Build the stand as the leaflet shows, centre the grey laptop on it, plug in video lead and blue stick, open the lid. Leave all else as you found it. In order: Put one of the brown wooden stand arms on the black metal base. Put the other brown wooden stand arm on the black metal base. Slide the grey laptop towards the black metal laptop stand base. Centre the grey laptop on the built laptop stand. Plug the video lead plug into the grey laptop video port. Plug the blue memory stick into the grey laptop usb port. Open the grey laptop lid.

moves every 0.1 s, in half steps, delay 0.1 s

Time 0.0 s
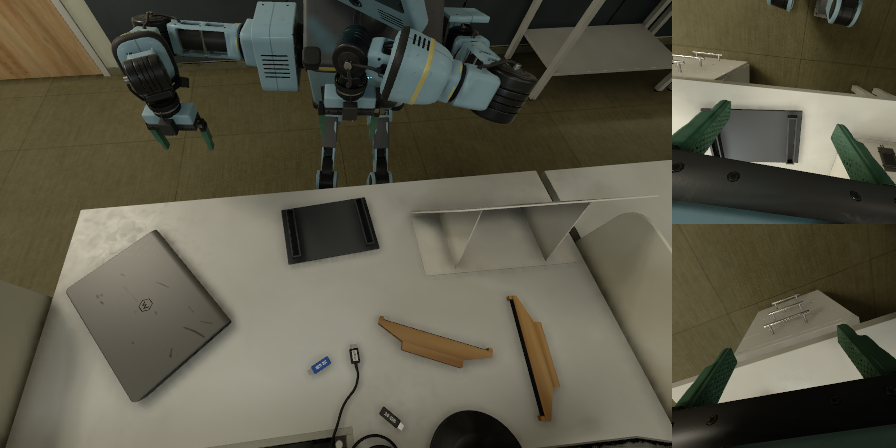C562 R404663399500600500600500499110e379630468 L510647397500600500600500500110e586605385

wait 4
R500502497499500498500
hold
R499502496497500500500
R499502496497500500500
R499502496498500497500e497508500
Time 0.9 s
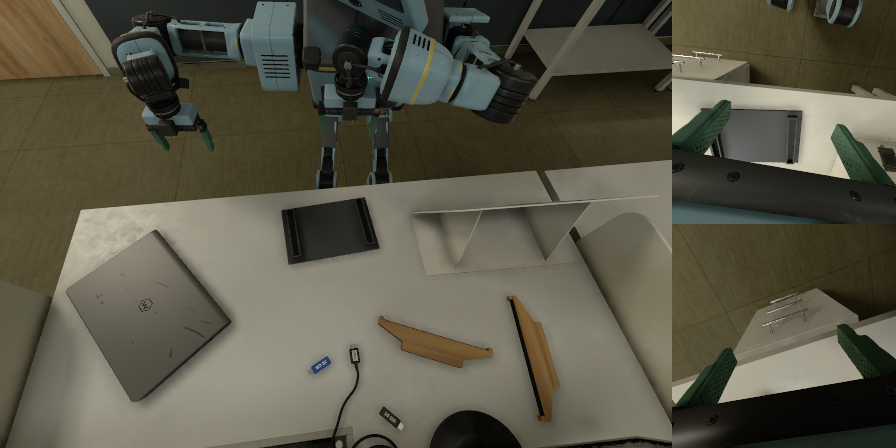C562 R404664398500600498600499499110e379630469 L510647397500600500600500500110e586605385

R501504494498500497500e498510501
R500504493496500498500e497508500
R500504493496502498500e498506501
R501504492496502498500e498506501
R503506490495500496500e498506501
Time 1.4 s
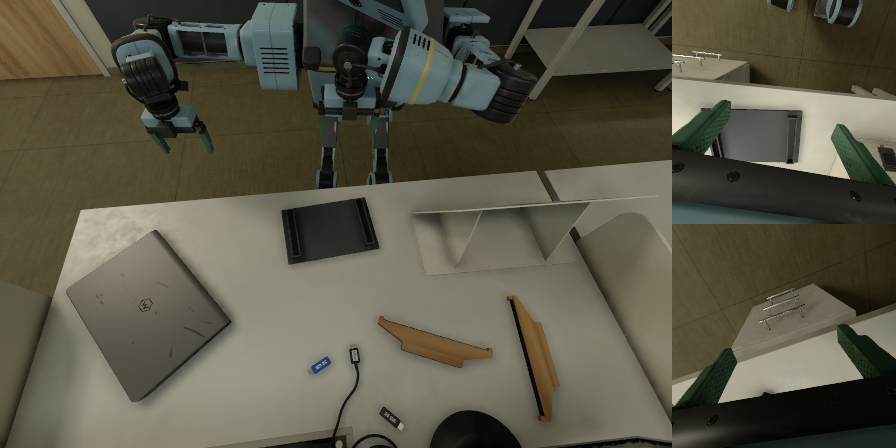C562 R404665397503600496600497498110e379631469 L510647397500600499600500500110e586605385

R503506490495500496500e500510500 Le500498500
R502504489495500496500e502510499
R502504486495500496500e500512497 Le500498500
R502508486495500496500e500512497
R504506485494500495500e503512498
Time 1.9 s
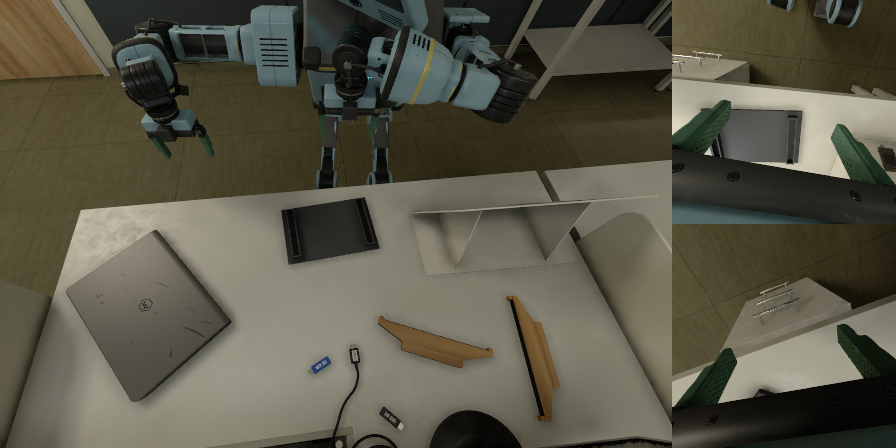C562 R405666394506599492600494499110e379634468 L510647397500600499600500500110e586605385

R505508487494498495500e502512496
R506506484492498496500e502512496
R506506481492498496500e500510497
R506506481492500496500e503514493
R508506480494500495500e501516492
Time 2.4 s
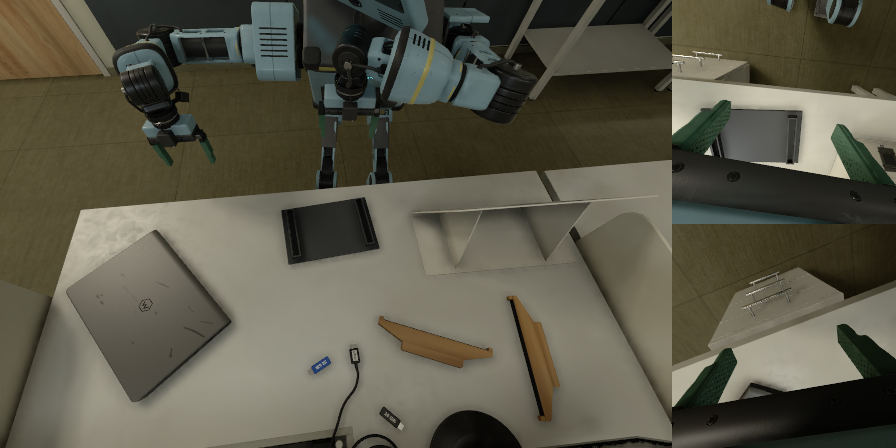C562 R406668389511598485599489501110e379637468 L510647397500600499600500500110e586605385

R509504479491498494500e501514492
R511506477491496494500e501512494
R511506477492496496500e502516489
R511504475492498496500e500512490
R513504474492498496500e501510487
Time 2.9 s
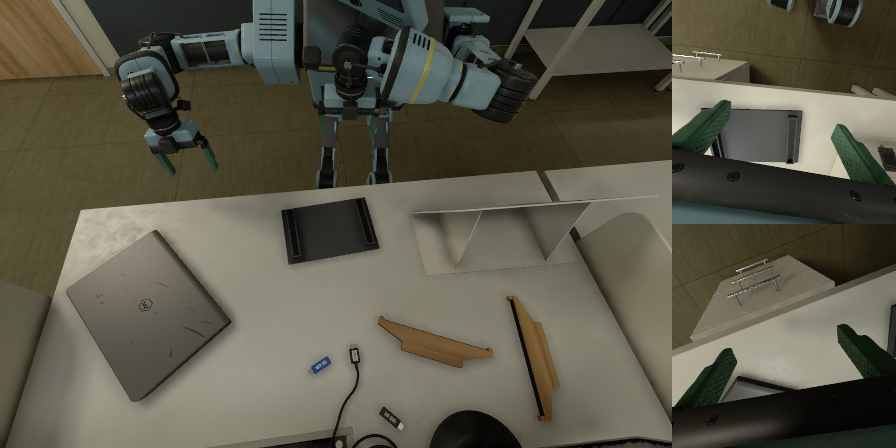C562 R409669383516596478599484504110e380641465 L510647397500600499600500500110e586604385

R513502474492496496500e501512487
R515500472489496495500e502512486
R516502474490496497500e502512486
R516500471490494497500e501508484
R516498471490494497500e501508484
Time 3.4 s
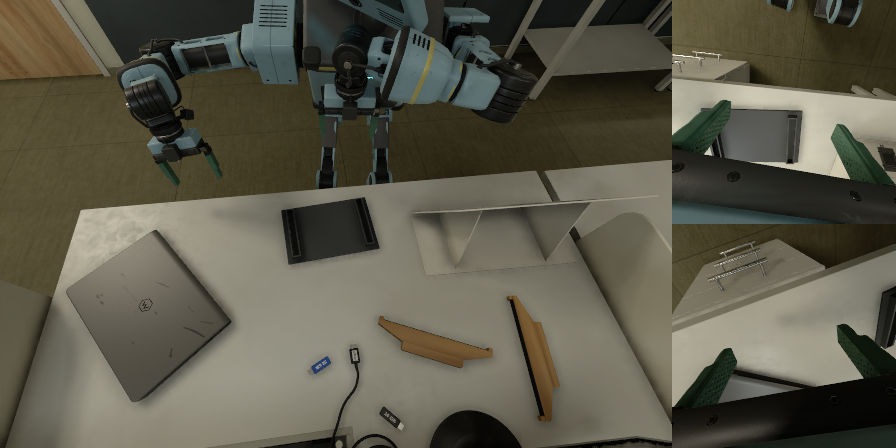C562 R413670376520594472598481508110e380643461 L510647397500600499600500500110e586605385

R518498470490496497500e503512480
R519496472490496497500e503508480
R519496472490494497500e504504478
R519496472492494499500e502504482
R518492470492494499500e502502479
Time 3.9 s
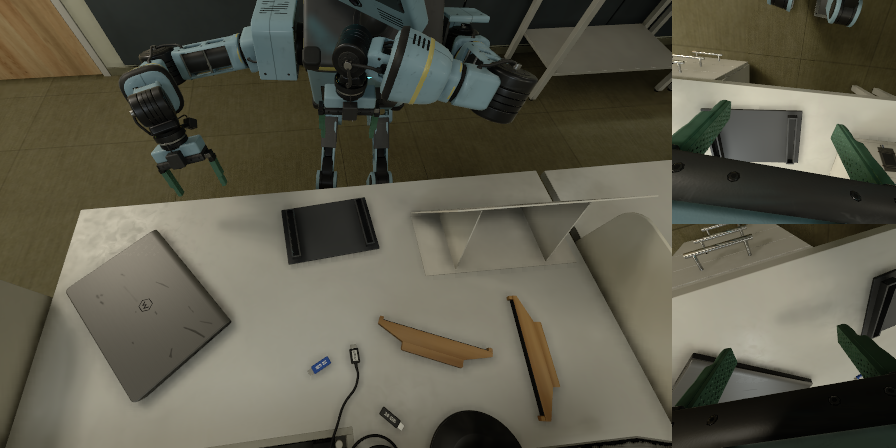C562 R418669368525590465597480516110e381645456 L510647397500600499600500500110e586605385

R518492470490494500500e502500482
R519492472490494500500e503500480
R519492472491494501500e502496482
R518490473491494501500e502494482
R516488474491494501500e501496484
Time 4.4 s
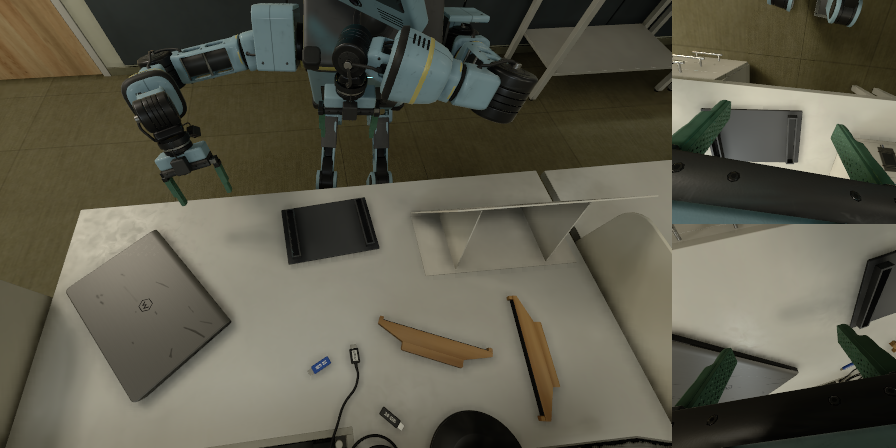C562 R423667361526588460596481522110e381644451 L510647397500600499600500500110e586604385

R515488477491494501500e503492480
R515488477491496501500e501488487
R514488478492496503500e501488487
R511488477492496503500e501486487
R511488480492496503500e502488486
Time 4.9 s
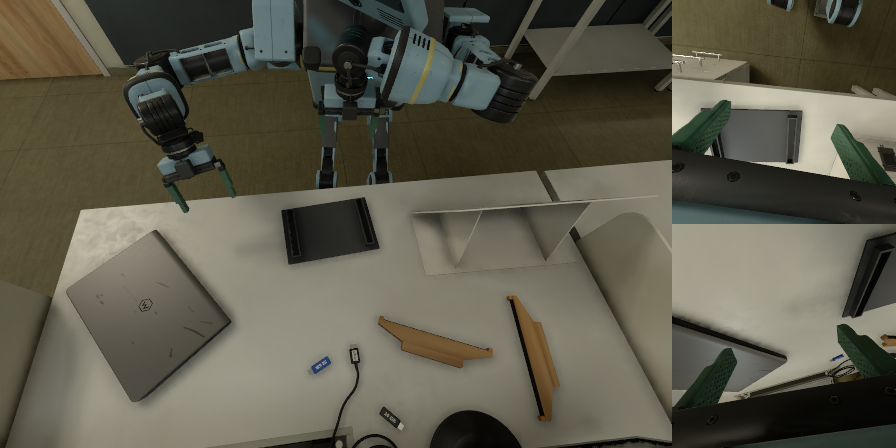C562 R428664354527585454595486529110e382642446 L510647397500600499600500500110e586605385

R511486480492496503500e502490486
R510488483492496503500e502488489
R508488484492496503500e502488489
R508488484494496502500e502486489
R506488484495496503500e502488489
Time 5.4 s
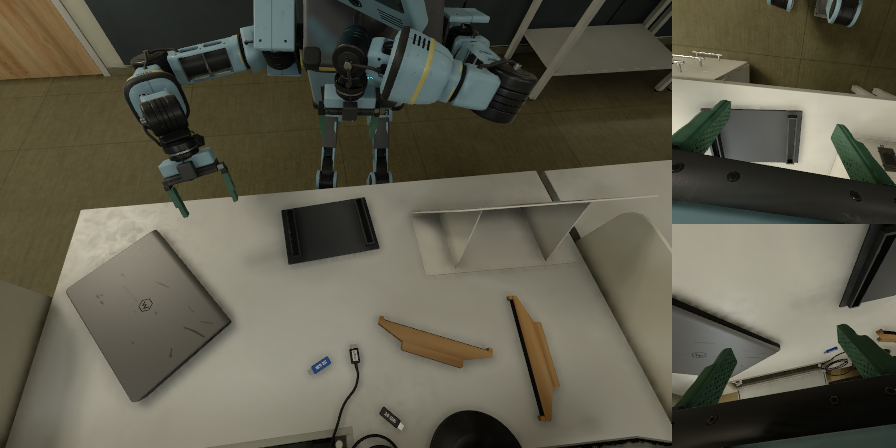C562 R430661349526582450594490533110e382639443 L510647397500600499600500500110e586605385

R504488485493498505500e501488492
R504490488495498503500e501488494
R505490489495498503500e501488494
R503490490495498503500e501490494
R503492490497498502500e501492494
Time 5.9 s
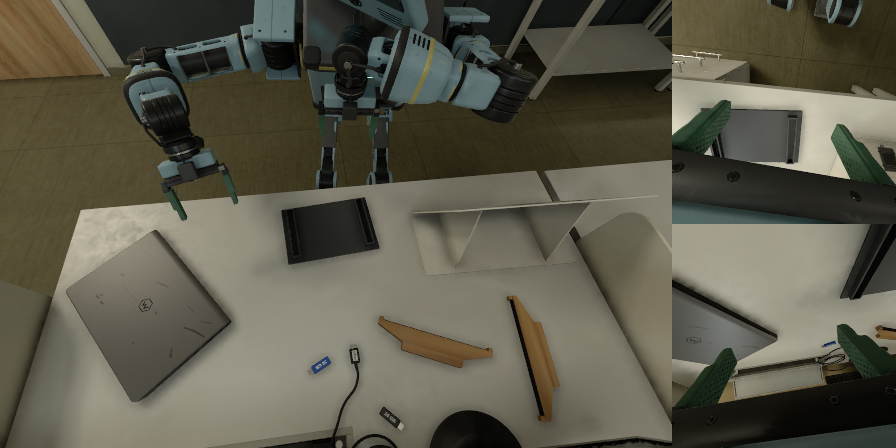C562 R432658345524581446593496535110e383636440 L510647397500600499600500500110e586604385

R501492492497498502500e500492497
R503492493497498502500e500492497
R501494494497500502500e500492497
R501494494497500502500e500494497
R499494496e500496500
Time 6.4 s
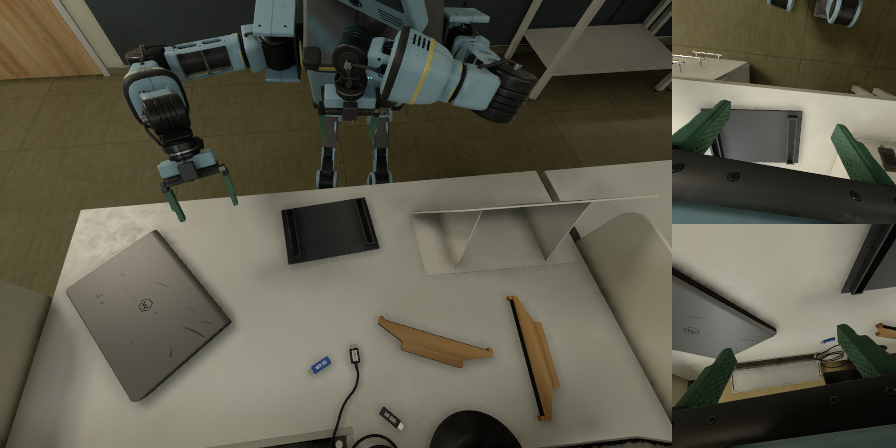C562 R432656343523579444593499537110e383634439 L510647397500600500600500500110e586605385

R499496496498498501500e500496500
R500498497
R500498500498500501500
R500498500
hold
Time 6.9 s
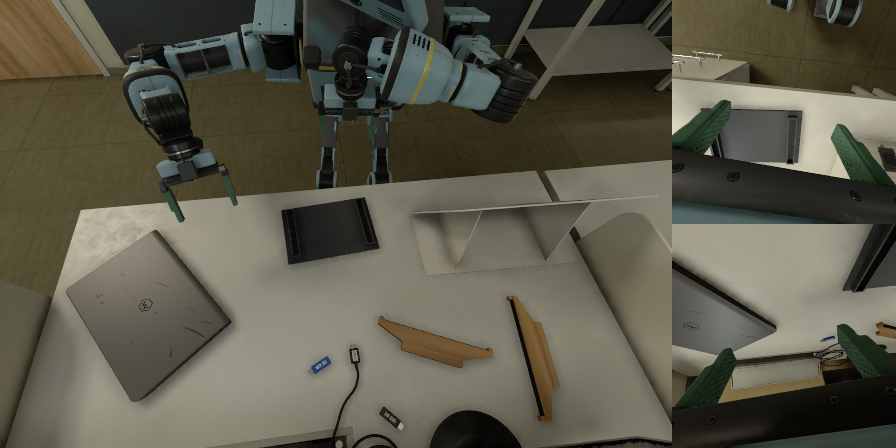C562 R432655343523579443593500537110e383633439 L510647397500600500600500500110e586604385

hold
R517524468516490508465 L487506468496488525460
R534548437531480520500 L475512437492474550460
R545560422539474524500e572506360 L474516418490468561460
R543558425539476524500e585496368 L472514419490470561460
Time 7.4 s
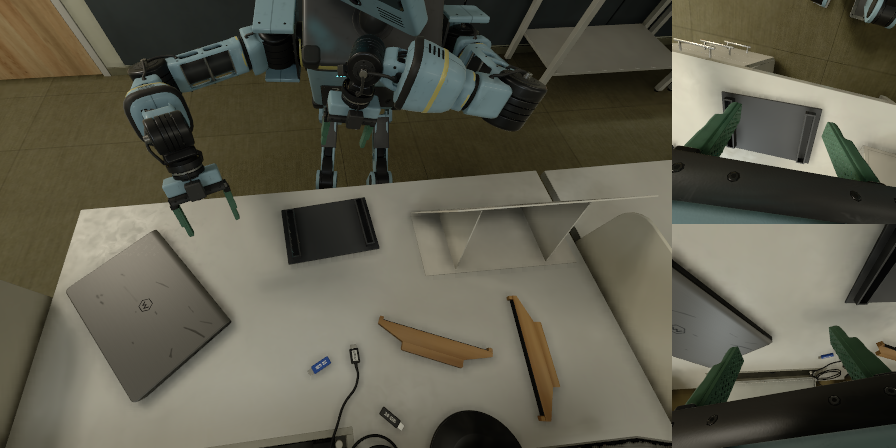C562 R437661334520588457589502546087e388635427 L507649389477597494597523511081e593609384

R537552432536476523500 L471510425488472560471
R534546434533478523500 L475508430489472557500
R530542442528480519500 L484504450493480542500
R525534453522484517500 L495502479
R518528460519486516500
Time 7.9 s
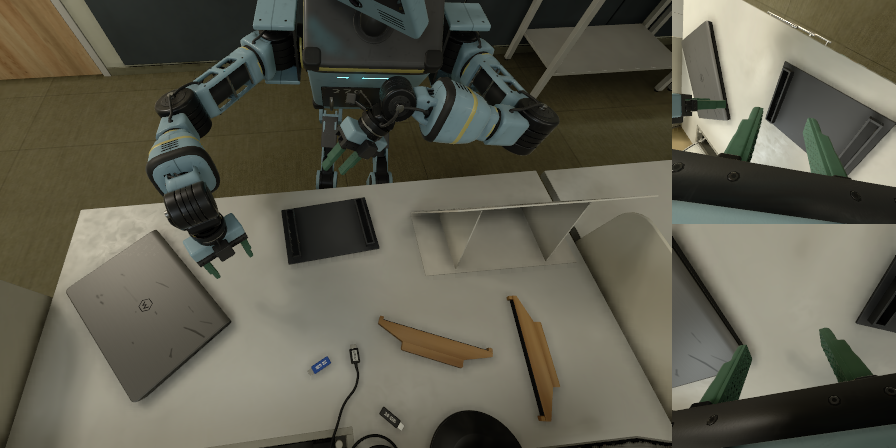C562 R446674317508599489577501564075e414633397 L501650372440577479572564526045e609625384

R518524463518488514500 L498500501
R513516476511492509500
hold
R497500500
hold
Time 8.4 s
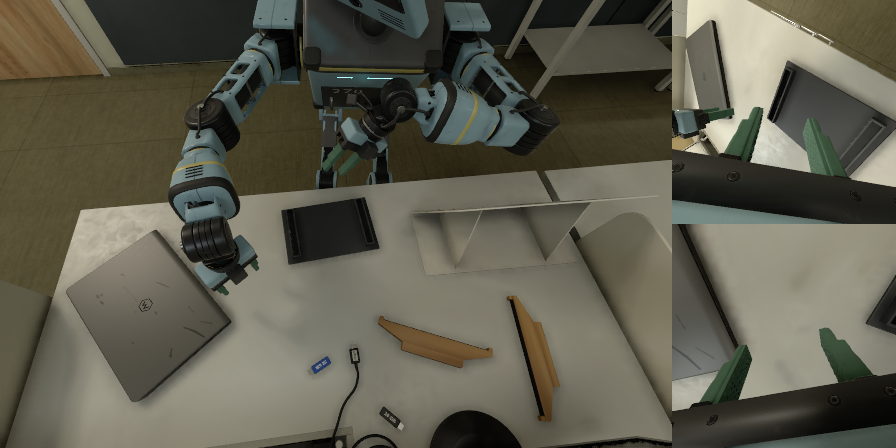C562 R449678311500600500572500570075e433632386 L501650372440577478572564526045e610626384

hold
B501500506
B504499519
B507497533
B510496546
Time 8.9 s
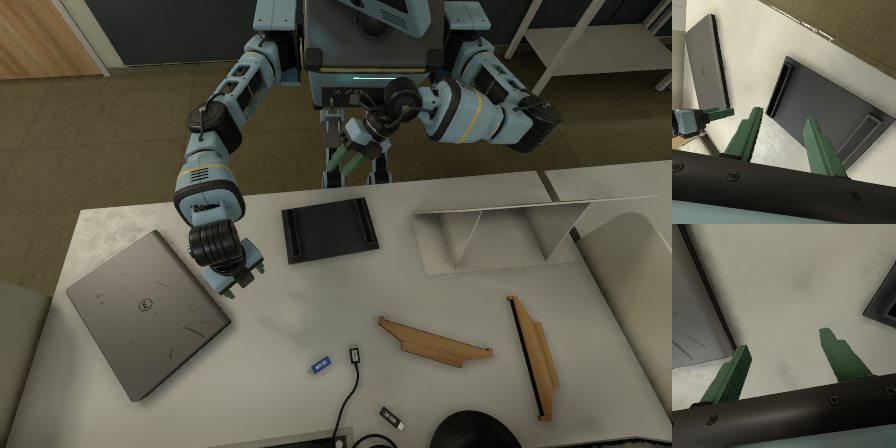C562 R455678308500600500569500572075e435632384 L504650371440577476571564528045e612626385

B512496558
B513496566
B514496571
B515496574
B515496574
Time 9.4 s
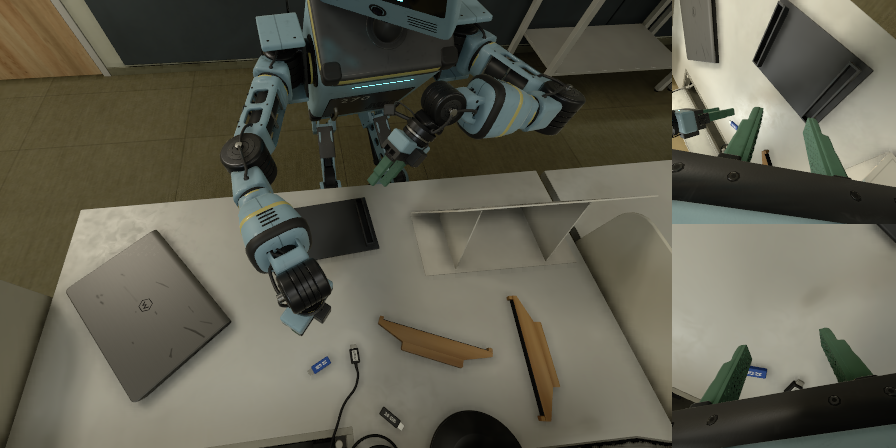C562 R497678289500600500551500586075e458632360 L530650362447577463563564544045e630626400

B515496571
B513496564
B511496555
B509497544
B506498531
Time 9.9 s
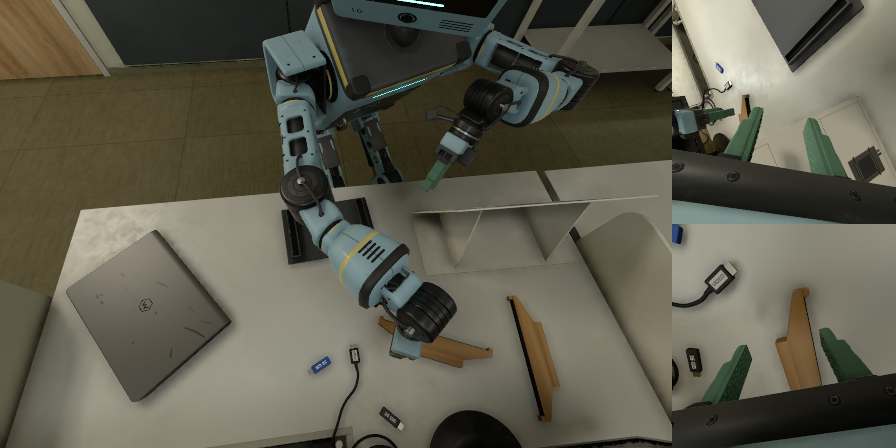C562 R543679281500600500529500596075e490632340 L558651359458577452550564558045e647626421

B503499517
hold
hold
hold
hold
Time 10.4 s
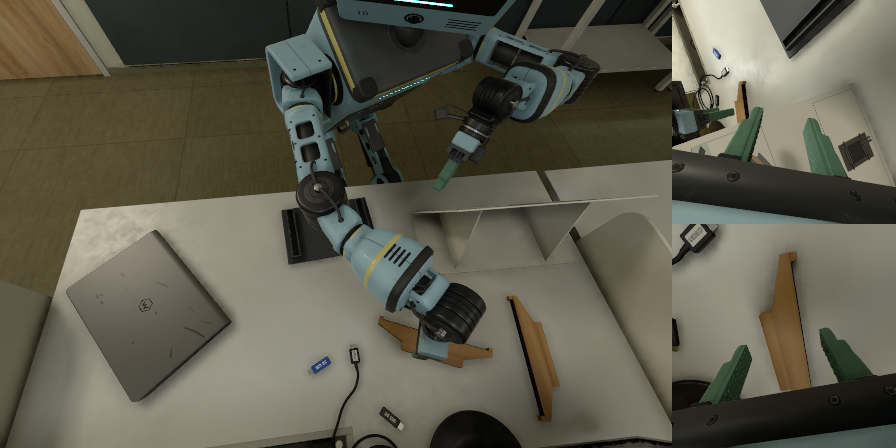C562 R551678281500600500525500597075e498632336 L563650360460577450548564560045e650626427

hold
R496526498500502500500
R495552496500506500500
R495560496
R498552497
R499546498500502500500
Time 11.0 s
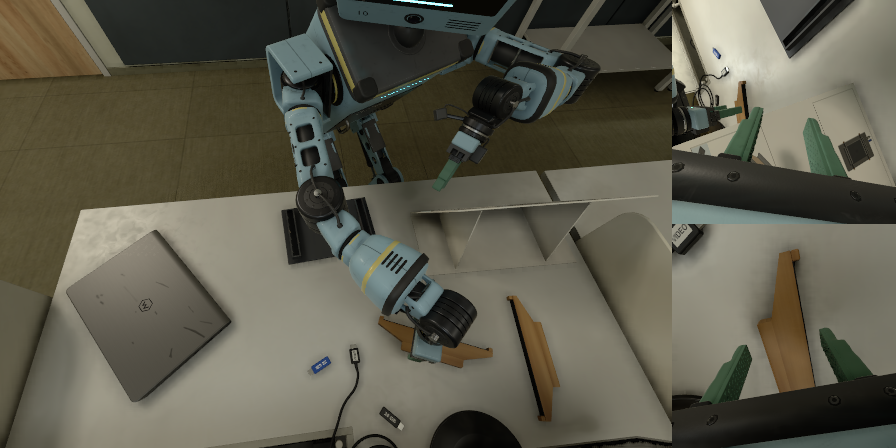C562 R551687280500600500527500596075e497636336 L563651360460577450548564560045e650626427

R500538500500502500460
R500522500500500500460
R500508500500500500460
R500500500500500500471
hold
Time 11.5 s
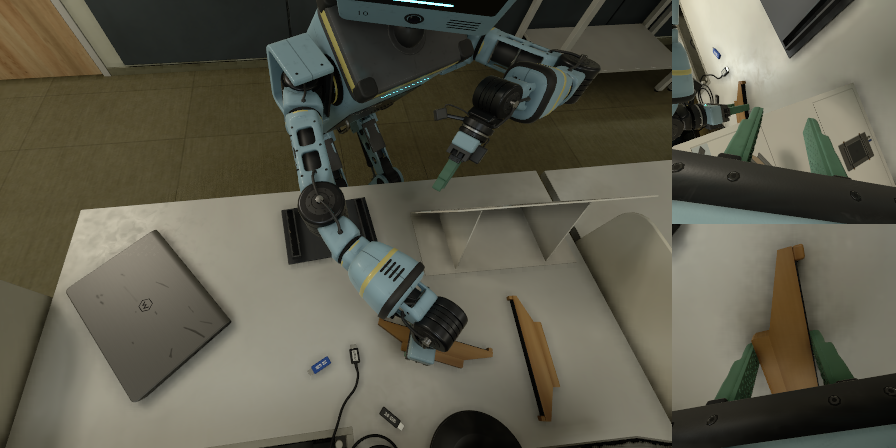C562 R551695280500600500528500596055e498640336 L563650360460577450548564560045e650626427

hold
R498494501 L495500496
R498466504 L469500480
R495438511 L440500464500498500500
R484438536508504494500 L425500457
R474456567519510489500e423496491 L429500459
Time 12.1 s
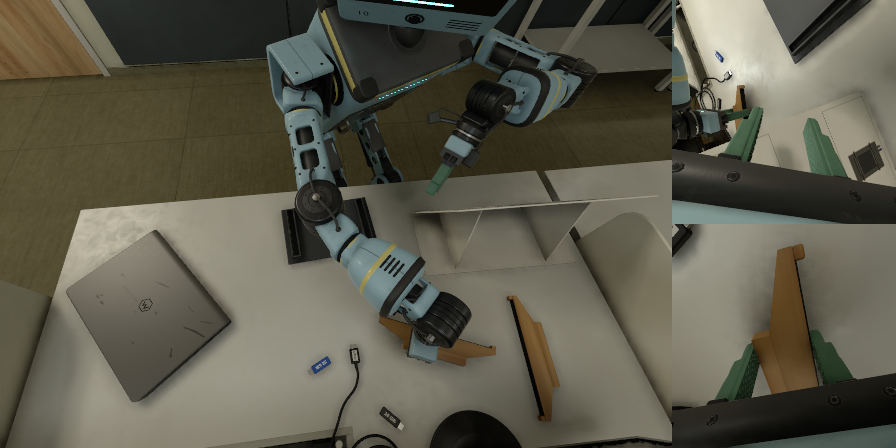C562 R550688281500600500528500596054e496637336 L557651356460577450548564560045e644625421

R464474592527512486500e402508496 L457500474
R460480607533514484500e395514504 L486500490
R461478614534514483500
R465474616534514483500
R468470621533514484500
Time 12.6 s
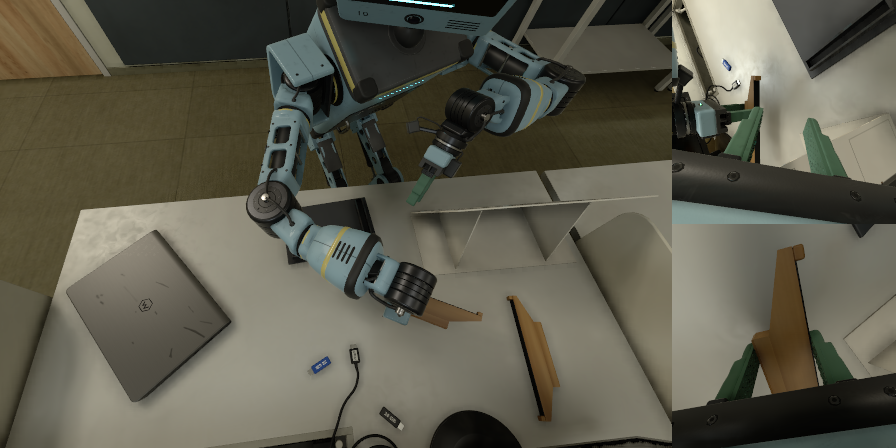C562 R542680302511597519536478591054e470639336 L547651350460577450547564560045e636624415

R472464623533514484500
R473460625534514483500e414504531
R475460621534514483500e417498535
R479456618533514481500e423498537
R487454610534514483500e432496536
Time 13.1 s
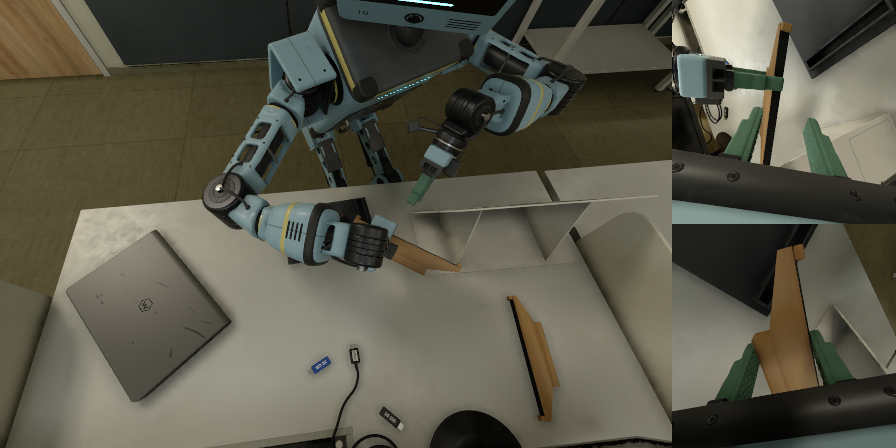C562 R533670337531584545541446573054e447642343 L547651350460577449547564560045e636624415

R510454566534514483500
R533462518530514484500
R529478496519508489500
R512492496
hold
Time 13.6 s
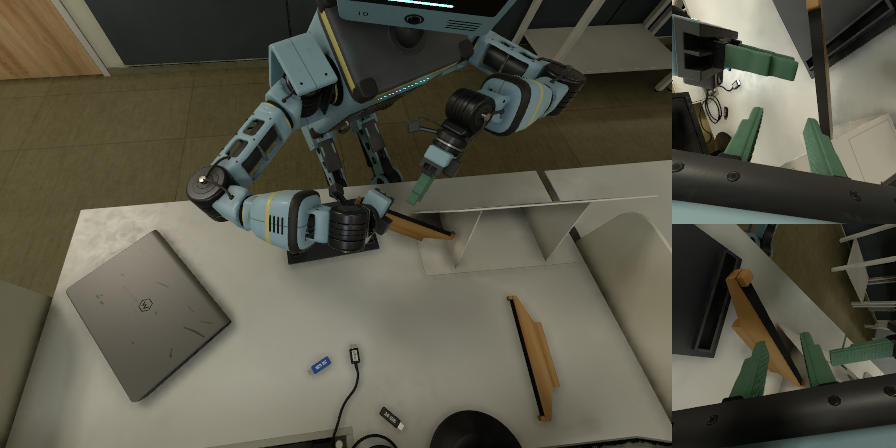C562 R535661351546566559540425552035e440642347 L547651350460577450547564560045e636625415

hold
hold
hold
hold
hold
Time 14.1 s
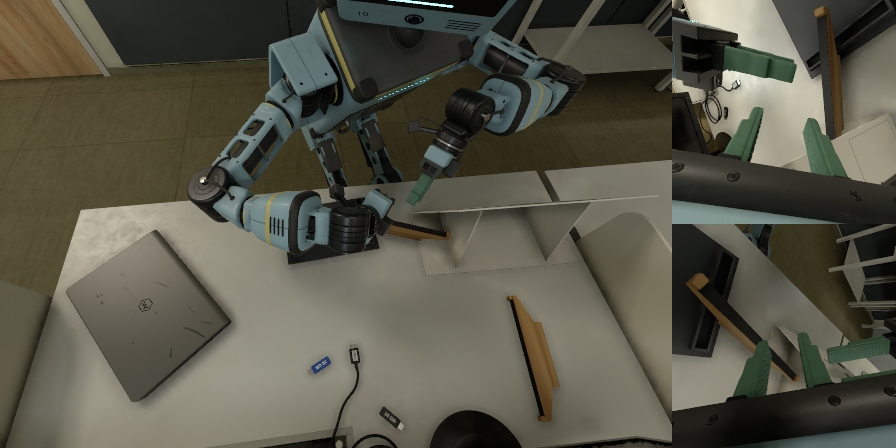C562 R536660351547564560539424551030e440642347 L547651350460577450547564560045e636624415

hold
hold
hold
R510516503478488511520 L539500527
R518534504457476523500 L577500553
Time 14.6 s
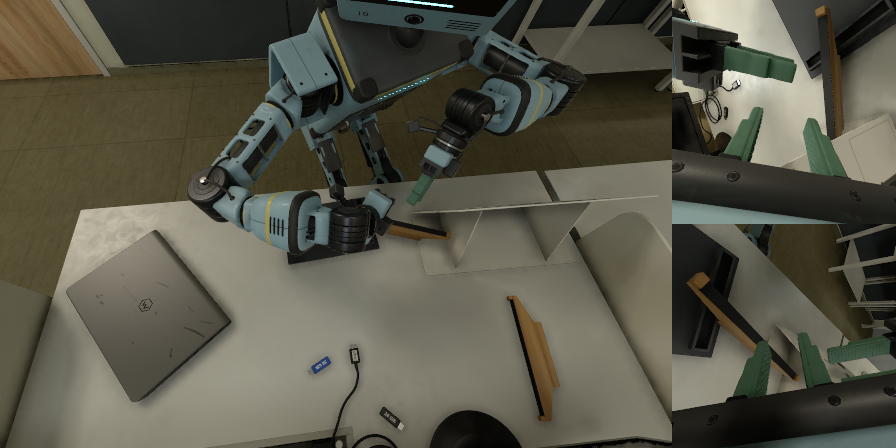C562 R536660351547564560539424551030e440642347 L547651350460577450547564560045e636625415

R526540506448472527500 L597500564e585510572
R524540503448472527500 L594502563e580508578
R520538501446472528500 L591502566e576510586
R522536499446472528500 L591502566e570512592
R523534498447472525500 L594500566e562510598
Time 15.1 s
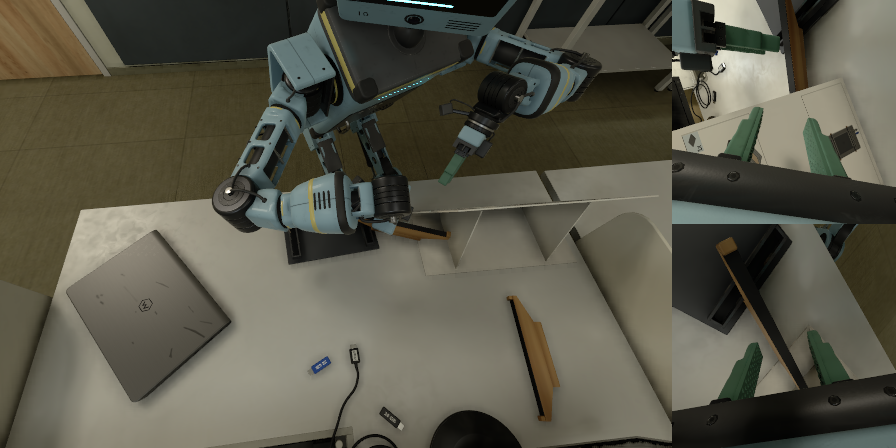C562 R541670351517593532535464586050e457640339 L570651366460576449547565560045e656627433

R520530498451474525500 L592502564e557512604
R512516499469484515500 L591500563e549512610
L586502559
R500500500 L554500538
R500502500
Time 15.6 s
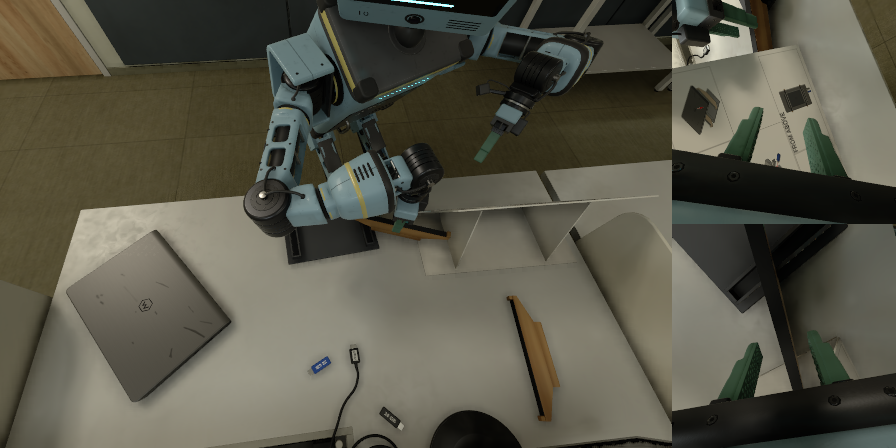C562 R545676351499600500522500598050e472638335 L594651382460576449547565560045e670631462

L500500500
hold
R500504500
R498524501
R497546500
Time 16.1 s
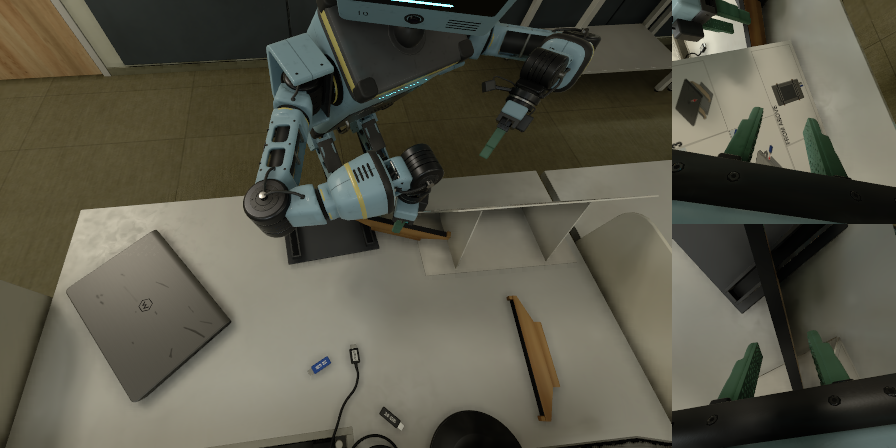C562 R545677351499600500522500598050e472638335 L596651384460576449547564560045e671631465

R499556498500500503500
R500550500500498503460
R500532500500498500460
R499512498499500498460
R500500500500500500469 L500500500
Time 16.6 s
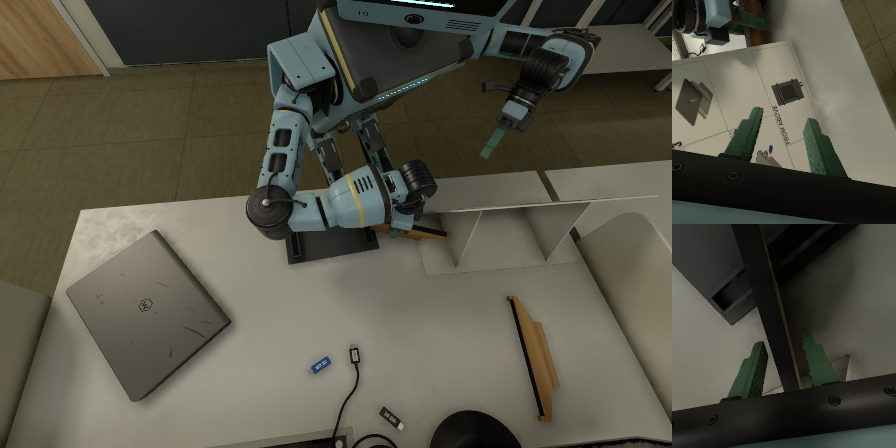C562 R545688351497600501521500598038e471644336 L596651384460576449547564560045e671631465

R500498500500500500500
hold
R500500500
hold
R500496500
R500474500e500482497
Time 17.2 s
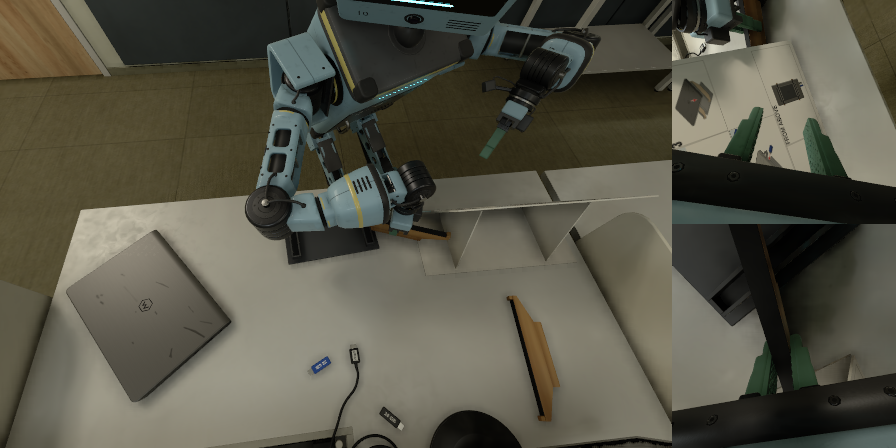C562 R545689351498600500522500598015e471644336 L596651384460576449547564560045e671631465

R496454501500502500500e498474497
R485454503500514500500e489474498
R473466507500526500500
R465478510500538500500
R462488512500546500500
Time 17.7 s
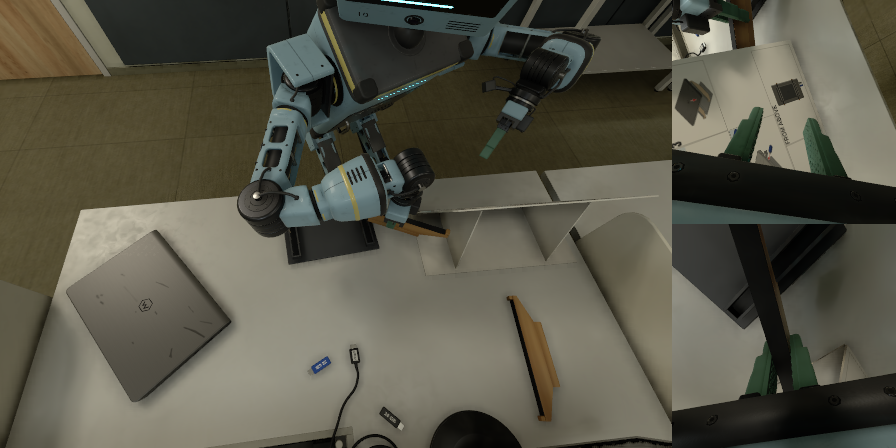C562 R542680352498600500531500595015e468639336 L596651384460576449547564560045e671632465

R463494517500550500500
R464498518500550500500
R467500519500548500500
R468500518500548500500
R471500518500550500500
